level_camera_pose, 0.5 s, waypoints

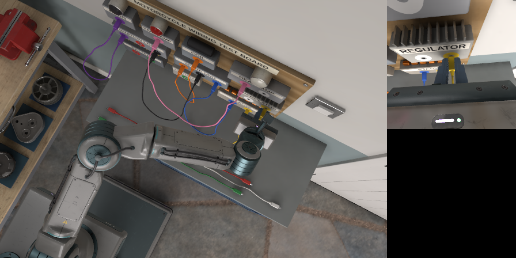R 209 1097 218, 36 68 64, 88 -1 -48, 11. Base. Camera 1335, 0 99 16, 100 0 0
R552774304536568564588499452011 B500500500

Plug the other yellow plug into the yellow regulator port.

R553775311536565566588499453000 B500500499
